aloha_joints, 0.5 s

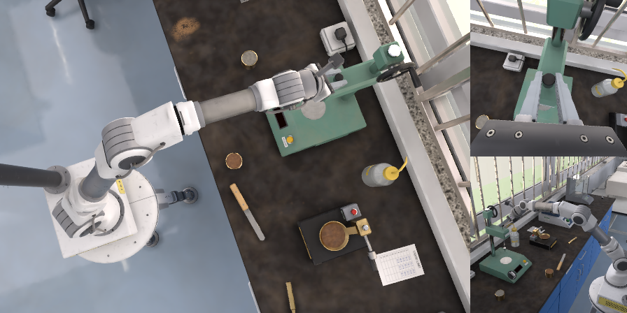R joints -20 40 -24 60 26 37 165, 782 100 367, 73 10 -68, 13 -99 0, 21. Torso joints 271. Camera 435 -98 1232, 3 11 -99, 94 -33 -1
[-0.347, 0.695, -0.421, 1.050, 0.456, 0.640, 2.885, 0.26, 0.271]

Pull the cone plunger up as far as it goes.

[-0.347, 0.690, -0.437, 0.994, 0.447, 0.697, 2.906, 0.00, 0.271]
